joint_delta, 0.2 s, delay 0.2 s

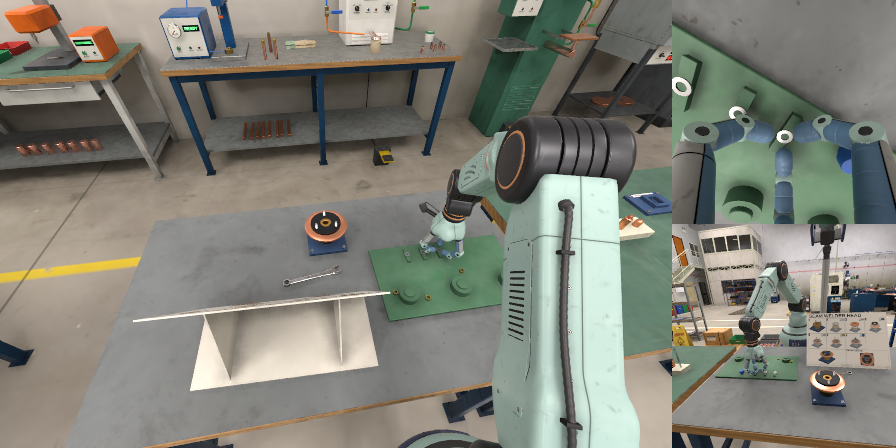R joints 22 43 90 4 41 67, 506 -209 880, 0 0 -100, -2 -100 0, 22, tips 0 -19 133, 16 9 133, -16 9 133. Torso joints 299. Base. Camera 49 195 1551, 67 -13 -73, -18 -98 0

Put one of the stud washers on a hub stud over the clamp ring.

R500504500500496500492t500505500i496498500m504498500 B500500500
